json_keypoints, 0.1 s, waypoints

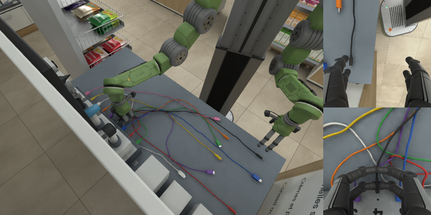R 512 -450 25, 0 0 -100, 36 93 0, 0, tips 19 -6 131, 18 5 130, -18 9 129, -18 -10 129. L 350 237 69, 0 0 -100, -96 26 0, 126, tips 18 74 147, 18 -74 147, -18 -74 147, -18 74 147. Base. Camera 833 -111 821, -48 -20 -85, -39 92 1
{"right": {"points": [512.3, -449.5, 145.3, 508.5, -459.1, 25.3, 515.6, -440.4, 25.2], "thumb": [18.9, -6.1, 130.8], "index": [18.4, 5.5, 130.3], "middle": [-18.4, 9.4, 129.2], "ring": [-18.4, -10.0, 129.3]}, "left": {"points": [350.5, 237.5, 188.6, 280.0, 256.6, 68.6, 420.9, 218.1, 68.6], "thumb": [18.4, 74.0, 146.6], "index": [18.4, -74.0, 146.6], "middle": [-18.4, -74.1, 146.5], "ring": [-18.4, 74.1, 146.5]}, "base": [0.0, 0.0, 0.000]}

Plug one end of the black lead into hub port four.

{"right": {"points": [515.3, -450.6, 145.4, 511.0, -460.7, 25.4, 518.4, -441.2, 25.3], "thumb": [18.1, 12.6, 115.1], "index": [18.4, -22.1, 106.9], "middle": [-18.4, -17.5, 109.0], "ring": [-18.4, 16.9, 109.0]}, "left": {"points": [349.8, 238.6, 188.5, 279.7, 258.6, 68.4, 420.1, 218.1, 68.6]}, "base": [0.0, 0.1, 0.000]}
